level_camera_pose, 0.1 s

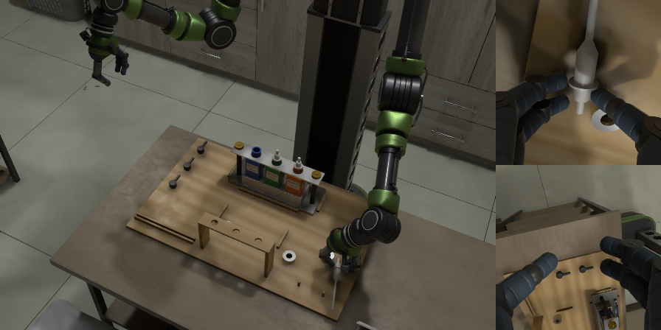R -378 976 1263, 7 99 12, 53 -14 83, 39, tips 0 -28 145, 12 28 147, -12 28 146. L 264 1266 813, 2 100 9, -98 1 20, 20, tips 0 20 146, 12 -19 147, -12 -16 147. Base. Camera 1298, 1 73 68, 100 -1 0
R406744566507599512553486583039t500500500i500500500m500500500 L566816453502600509402501520020t500500500i500500500m500500500 B500500500

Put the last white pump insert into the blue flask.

R406744566507599512553486583040 L566816453502600509402500520013t500497500i500504500m500506500
